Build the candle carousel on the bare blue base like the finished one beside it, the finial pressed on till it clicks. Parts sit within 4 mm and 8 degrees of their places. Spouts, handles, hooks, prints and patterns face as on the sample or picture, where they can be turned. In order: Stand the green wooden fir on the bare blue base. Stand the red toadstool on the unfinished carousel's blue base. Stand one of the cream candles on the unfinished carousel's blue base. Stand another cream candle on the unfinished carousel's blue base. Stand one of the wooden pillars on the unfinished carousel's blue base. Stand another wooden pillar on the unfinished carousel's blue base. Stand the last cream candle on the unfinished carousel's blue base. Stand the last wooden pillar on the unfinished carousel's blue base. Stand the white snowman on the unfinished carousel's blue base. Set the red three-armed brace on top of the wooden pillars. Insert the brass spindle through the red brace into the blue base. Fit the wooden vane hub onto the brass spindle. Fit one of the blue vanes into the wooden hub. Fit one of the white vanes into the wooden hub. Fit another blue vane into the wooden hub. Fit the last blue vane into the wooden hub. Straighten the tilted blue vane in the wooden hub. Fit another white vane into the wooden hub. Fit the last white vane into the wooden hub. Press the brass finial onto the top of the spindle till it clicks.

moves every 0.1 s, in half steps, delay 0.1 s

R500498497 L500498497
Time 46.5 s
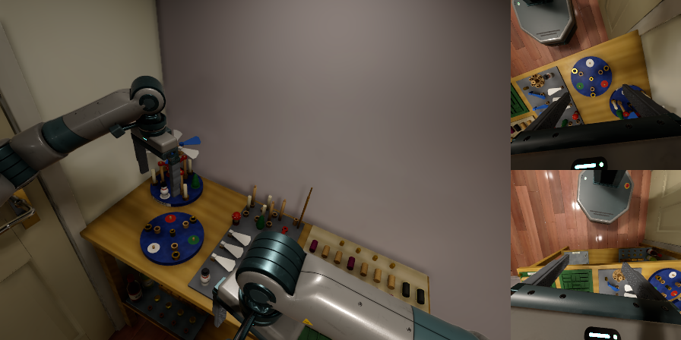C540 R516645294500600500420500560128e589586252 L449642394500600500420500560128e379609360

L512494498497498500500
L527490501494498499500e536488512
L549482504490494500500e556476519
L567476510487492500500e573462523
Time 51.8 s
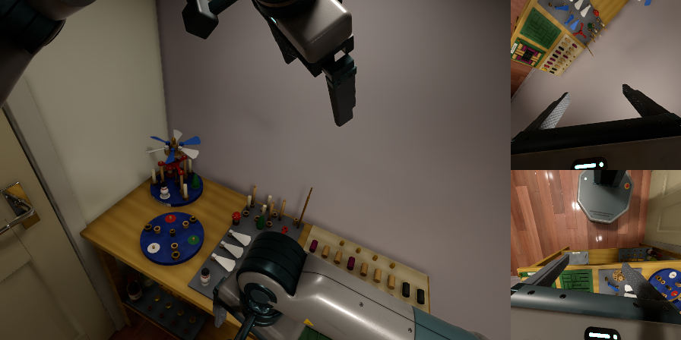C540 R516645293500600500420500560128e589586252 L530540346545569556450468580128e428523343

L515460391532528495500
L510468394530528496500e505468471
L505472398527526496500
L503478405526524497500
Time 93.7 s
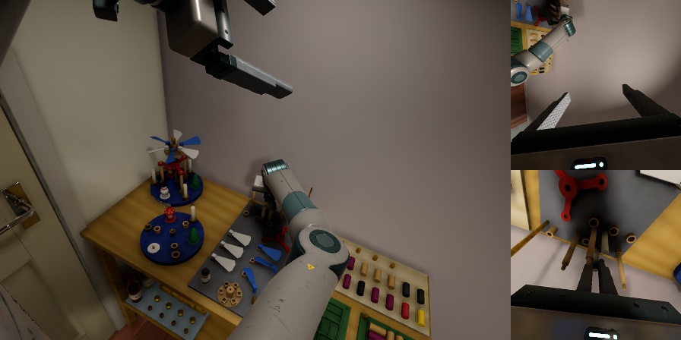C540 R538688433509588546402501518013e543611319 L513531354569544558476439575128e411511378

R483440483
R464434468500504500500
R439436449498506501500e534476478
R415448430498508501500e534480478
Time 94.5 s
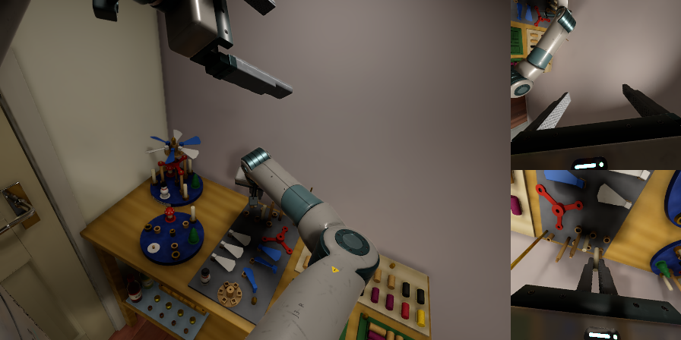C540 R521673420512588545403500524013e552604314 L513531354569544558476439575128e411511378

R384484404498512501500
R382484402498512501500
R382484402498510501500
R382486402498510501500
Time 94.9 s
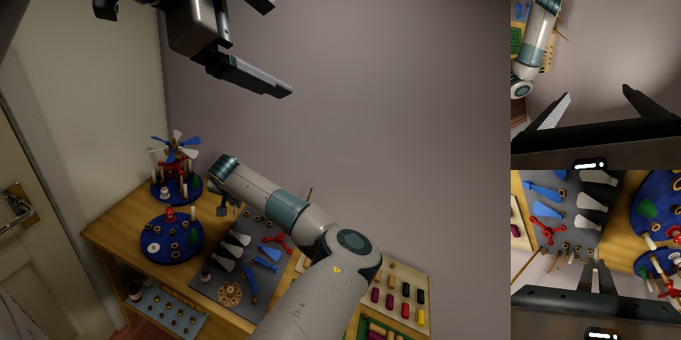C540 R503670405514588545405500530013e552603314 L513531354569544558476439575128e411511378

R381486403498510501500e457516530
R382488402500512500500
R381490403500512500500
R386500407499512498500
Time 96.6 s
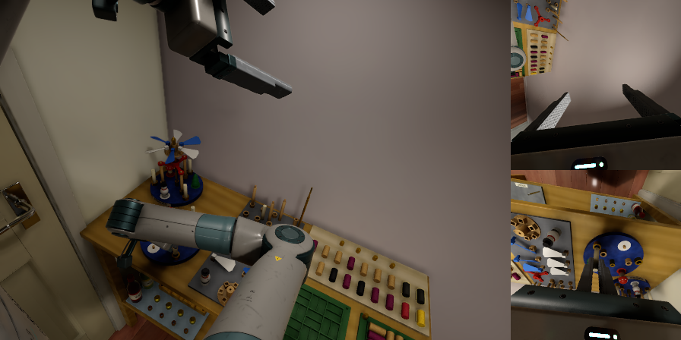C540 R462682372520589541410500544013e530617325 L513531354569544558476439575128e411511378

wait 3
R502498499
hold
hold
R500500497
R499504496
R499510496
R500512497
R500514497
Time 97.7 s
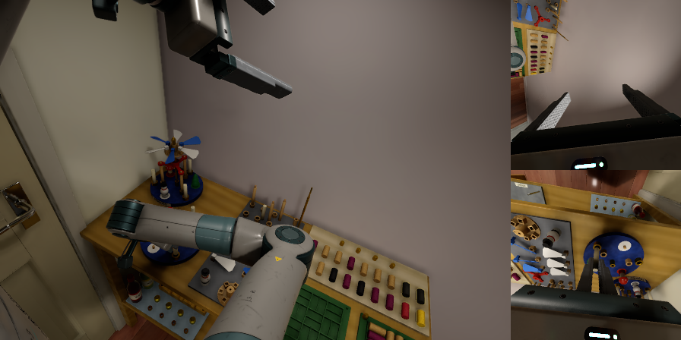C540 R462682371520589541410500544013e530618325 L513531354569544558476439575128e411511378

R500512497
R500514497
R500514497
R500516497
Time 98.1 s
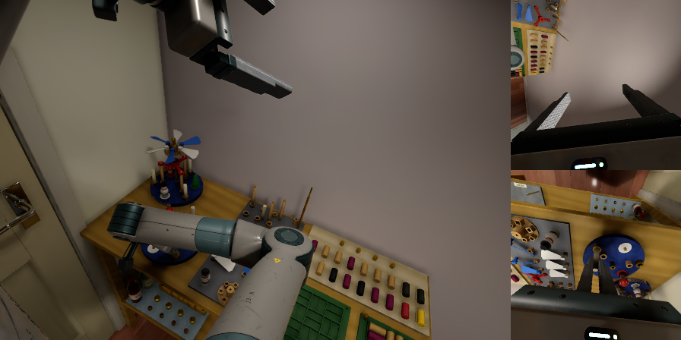C540 R462684371520589541410500544013e530619324 L513531354569544558476439575128e411511378

R500516497
R500518497500500500500
R500520497
R500522497
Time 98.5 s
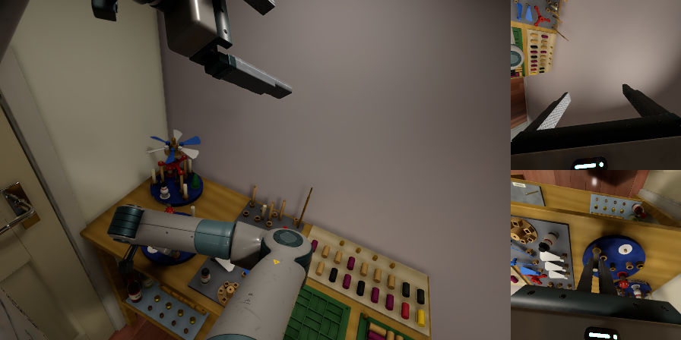C540 R462686371520588542410500544013e530620324 L513531354569544558476439575128e411511378

R500520497
R500522497
R500498500500500500500
R502498499
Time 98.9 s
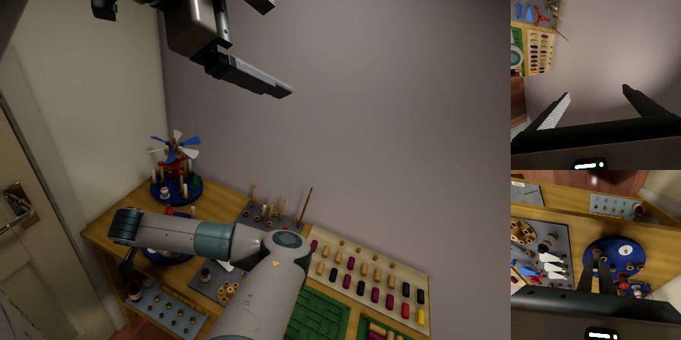C540 R462687371521588543410500544013e530620324 L513531354569544558476439575128e411511378

hold
hold
hold
hold
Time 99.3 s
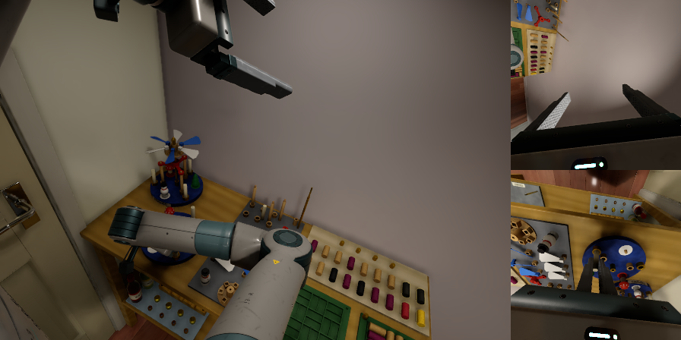C540 R462687371520589542410500544013e530620324 L513531355569544558476439575128e411511378

R500498497500500500512
hold
hold
hold
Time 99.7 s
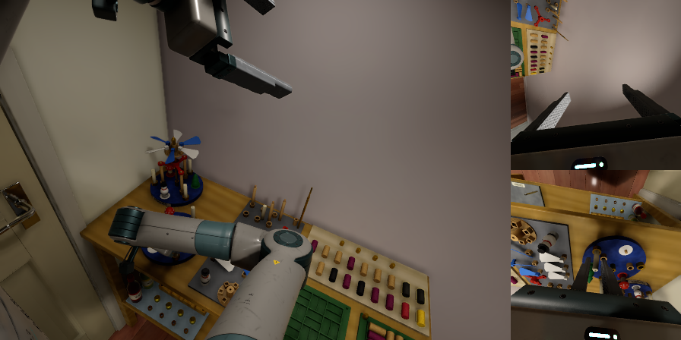C540 R462687371520589542410500544025e530620324 L513531354569544558476439575128e411511378

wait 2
R500496497
R500484497
R500466497
R502440499
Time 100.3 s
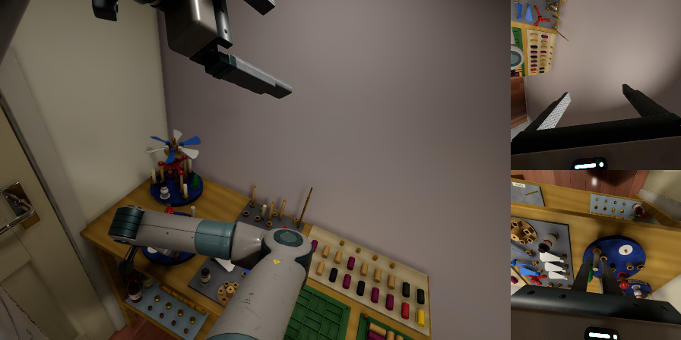C540 R462686371520589542410500544025e530620324 L513531354569544558476439575128e411511378

R508422507
R526420526
R546430548e535452495
R572450573e547458485
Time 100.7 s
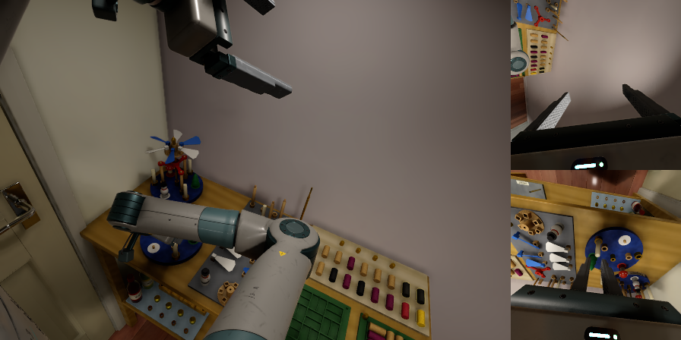C540 R464675373520589542410500544025e532613325 L513531354569544558476439575128e411511378

R588466591e551464480
R600474602e549466478
R604478606e539474481
R605478608
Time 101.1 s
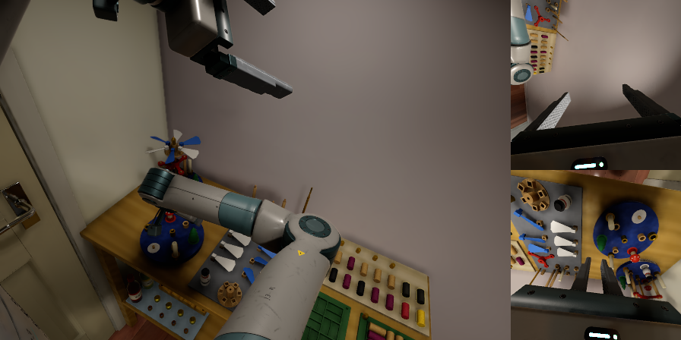C540 R477670388520589541410500544025e538607323 L513531354569544558476439575128e411511378

R605480608
R605480608
R605480608
R604482609
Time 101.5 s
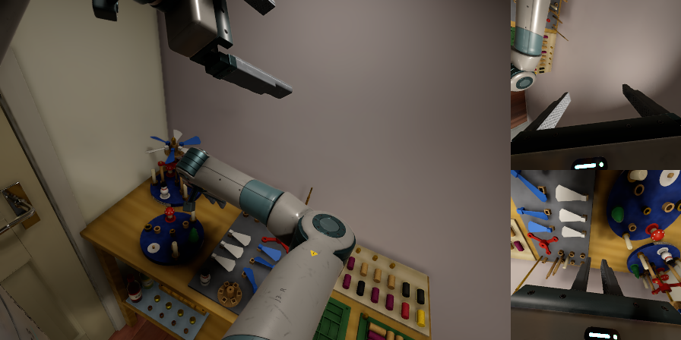C540 R494667405520589541410500544025e543602321 L513531354569544558476439575128e411510378

R604480609
R604480609500500500500
R601484606
R592496595
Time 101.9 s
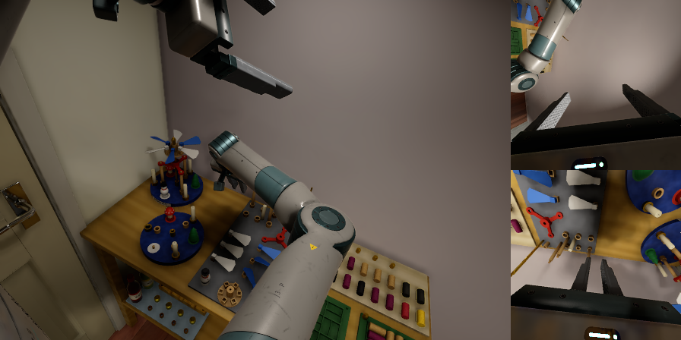C540 R510664423520589541410500544025e542599322 L513531354568544558476439575128e411510378

R577512579
R553526553
R529534530
R512526511
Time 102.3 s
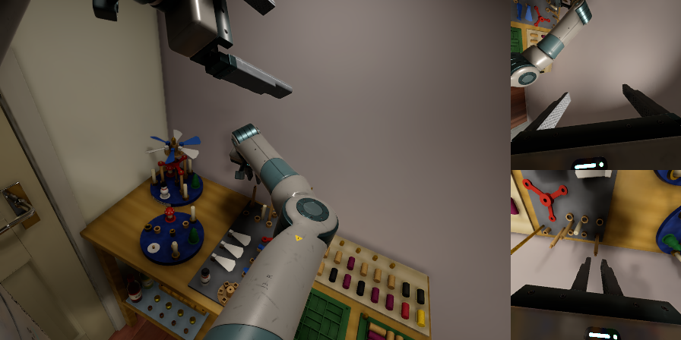C540 R522666435520589540410500544025e535599326 L513531355568544558476439575128e411510378

R504516502
R502504499
hold
hold
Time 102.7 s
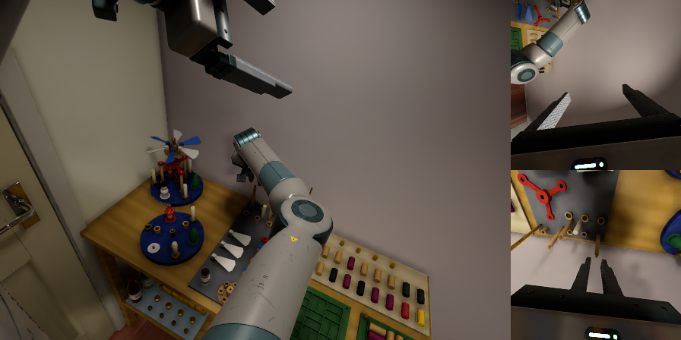C540 R523669436520589541410500544025e534601327 L513531354569544558476439575128e411510378

R500500497
R499508496
R499518496502500499500
R499532496e493532495
R499544496e489536499
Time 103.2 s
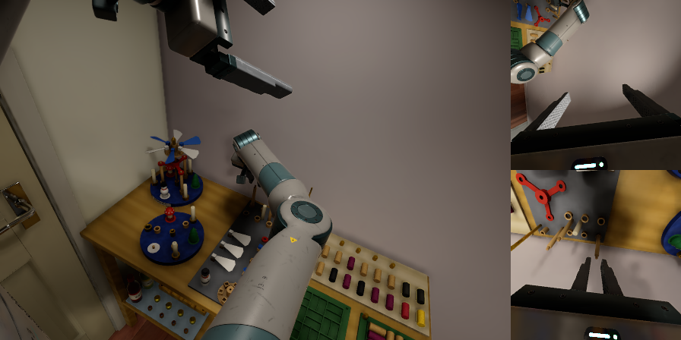C540 R523671436520589541410500544025e534601327 L513531354569544558476439575128e411510378

R500552497
R499550498
R497542497
R497530497
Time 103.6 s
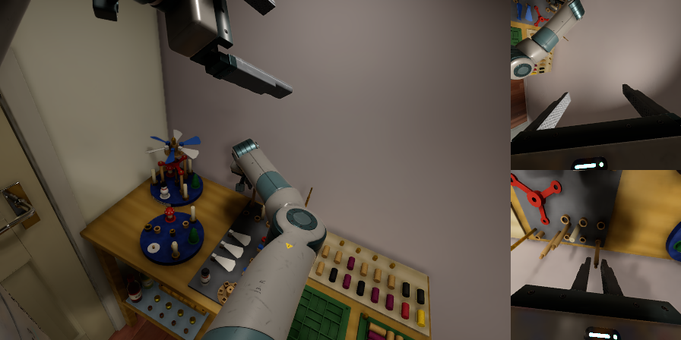C540 R523679436520589541410500544025e532606327 L513531354569544558476439575128e411510378

R500516497503498500500
hold
hold
R499500496500500500500
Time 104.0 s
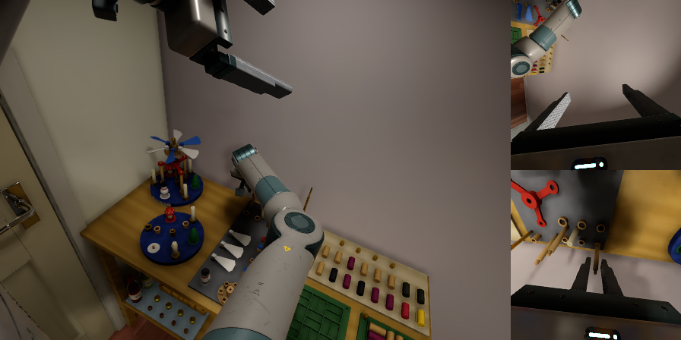C540 R523682436520588542410500543025e532609326 L513531354569544558476439575128e411510378

hold
hold
hold
R500496497500500500475
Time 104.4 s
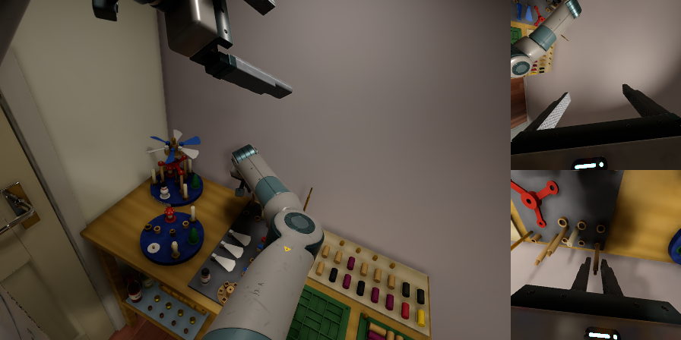C540 R523682436520588542410500543025e532609326 L513531354569544558476439575128e411510378

hold
hold
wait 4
R500494497
R500490497
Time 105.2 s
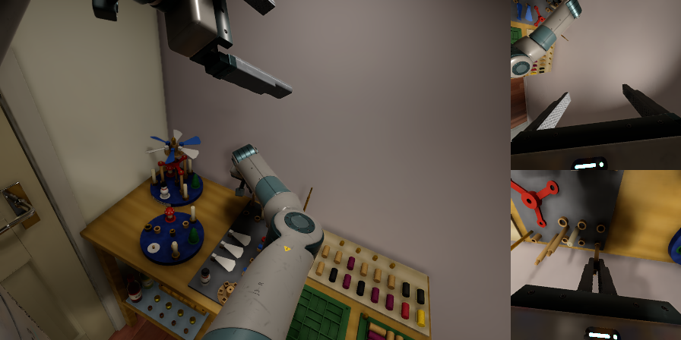C540 R523682436520589542410500543011e532609326 L513531354569544558476439575128e411510378

R500486497
R500484497
R499482496
R500482497
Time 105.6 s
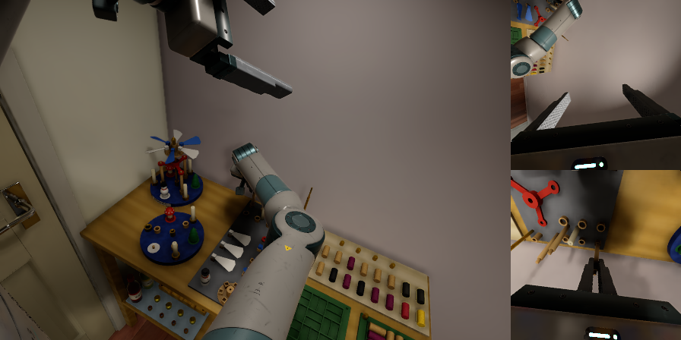C540 R523681436520589542410500543011e532608326 L513531354569544558476439575128e411510378

R500482497
R500482497
hold
hold
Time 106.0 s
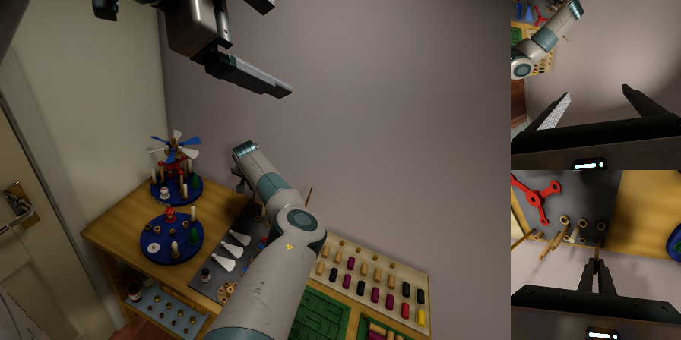C540 R523679436520588542410500543011e533607326 L513531354569544558476439575128e411510378

hold
hold
R496480495
R490462490
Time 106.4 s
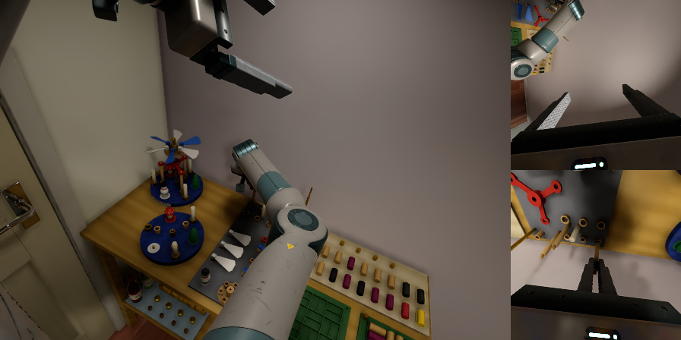C540 R523678436520588542410500543011e533606326 L513531354569544558476439575128e411510378

R467442478
R443434464
R414432451
R394436439
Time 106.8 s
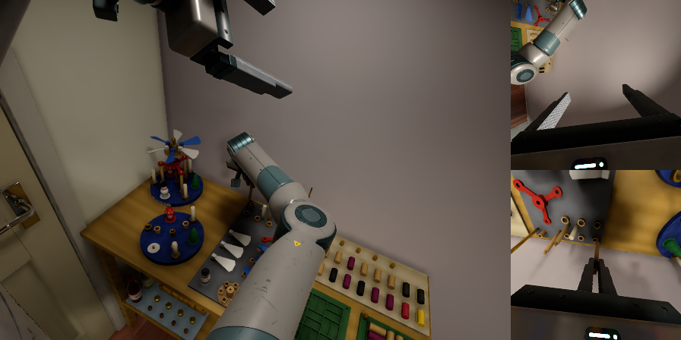C540 R517670433520588542410500543011e535602326 L513531354569544558476439575128e411510378

R384440432e501476502
R381442429e492480506
R378442429
R378442429
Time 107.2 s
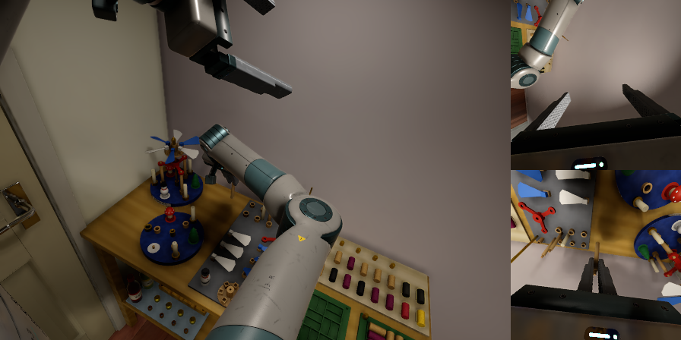C540 R499660423520588543410500543011e537598326 L513531354569544558476439575128e411510378

R378450429
R378460429
R385480434
R394504439
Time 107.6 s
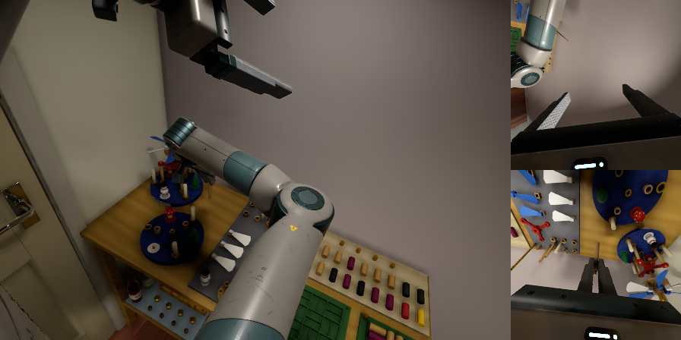C540 R480653412520588542410500543011e532594328 L513531354569544558476439575128e411510378

R412540448
R429568457e465550510
R451588468e474566503
R468594480
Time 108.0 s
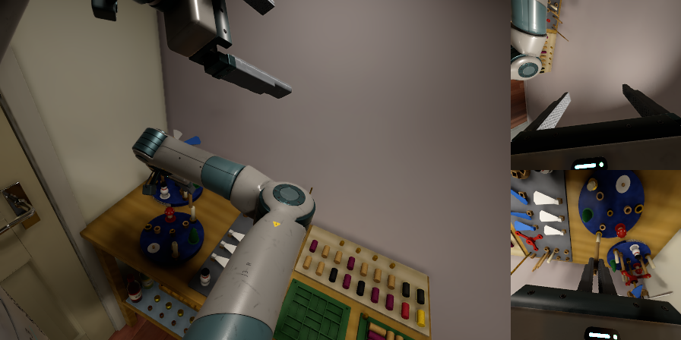C540 R467659405520588542410500543011e525596331 L512531354569544558476439575128e411510378

R483582488501500502500
R491564492
R496540495
hold
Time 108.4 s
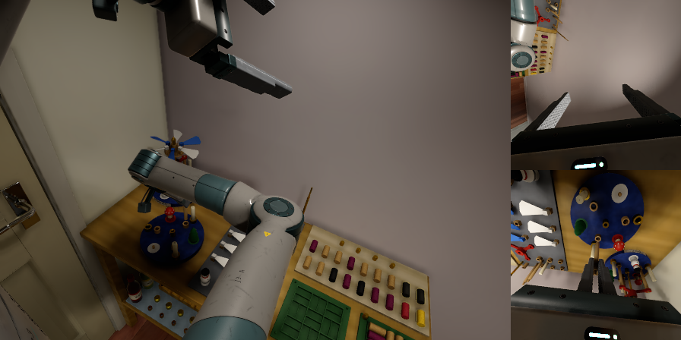C540 R464672403520588542410500543011e523605331 L513531355569544558476439575128e411511378

hold
hold
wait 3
R501500494
R499504493
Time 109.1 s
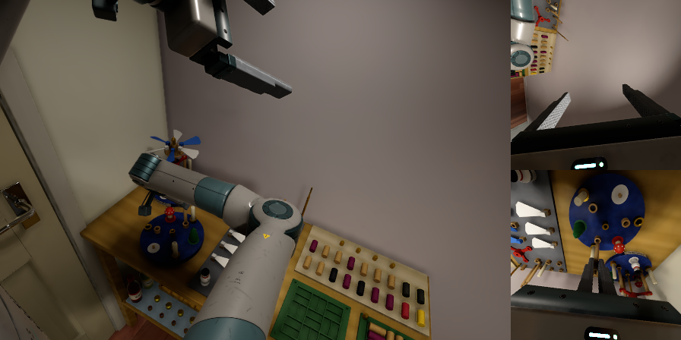C540 R464674403520588542410499543011e523607331 L513531354569544558476439575128e411511378

R499508493499500498500
R499510493
R499512496
R499512496
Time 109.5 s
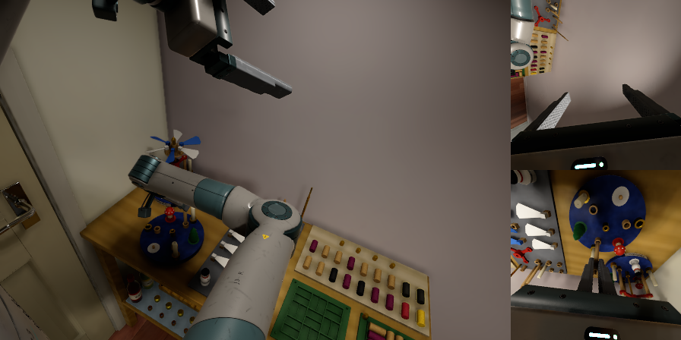C540 R464675403520589542410500543011e522607331 L513531354569544558476439575128e411511378

R500512497
R500514497
R502516496
R502518496
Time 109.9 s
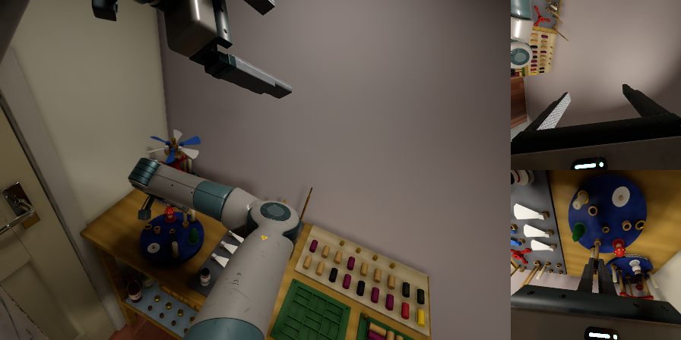C540 R463677403521588542410500543011e522608331 L513531354569544558476439575128e411511378

R502520496
R502524496
R500526497
R500528497
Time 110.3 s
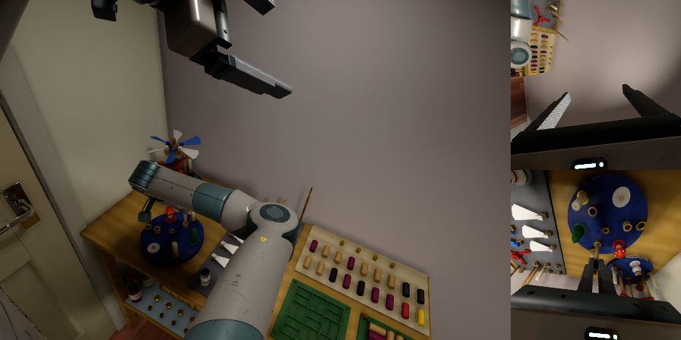C540 R463679403521588543410500543011e522609331 L513531354569544558476439575128e411511378

R500526497
R502526496
R502526496
R500500500500500500500
